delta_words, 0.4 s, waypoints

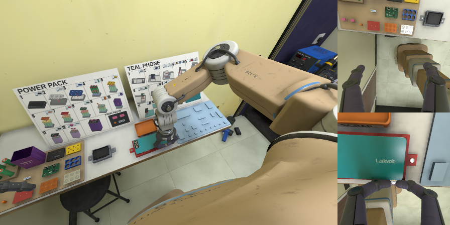R -10 607 297, 0 100 0, 93 0 38, 7, tips 0 -13 130, 0 11 130. L -422 384 34, 0 100 0, 86 0 51, 126, tips 0 75 146, 0 -74 147. Base. Head -30 50. Camera 619, 0 77 64, 100 0 0

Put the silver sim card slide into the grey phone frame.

R right 0 tipaway 0 open 8t500496500i500504500 L right 0 B500500500
